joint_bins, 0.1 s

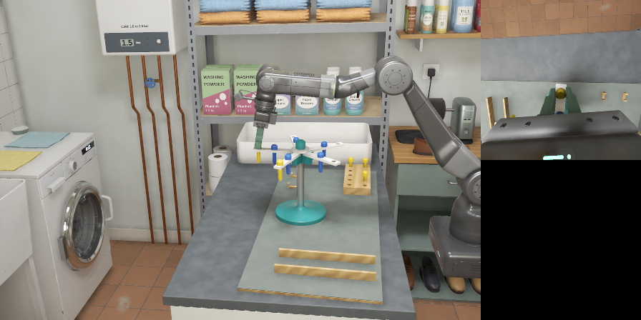R joints -1 47 37 1 86 0, 745 -47 252, 18 2 -98, 3 -100 -1, 19. Torso joints 454. Base. Camera 544 1570 819, 15 -92 -36, -99 -14 -4

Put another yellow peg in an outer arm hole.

128 128 128 128 128 128 1 128 128 128 128
